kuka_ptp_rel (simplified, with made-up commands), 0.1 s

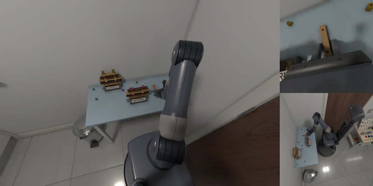R joints 26 52 112 145 31 13, 520 -150 17, 71 -2 -70, -2 -100 0, 34. Torso joints 462. Base. Head -14 53. Camera 13 134 720, 59 -15 -79, -25 -97 0

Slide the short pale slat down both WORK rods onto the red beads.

PTP_REL {A1 -0.01, A2 -0.03, A3 0.05, A4 0.03, A5 0.02, A6 0.00}
GRIP(0.0)
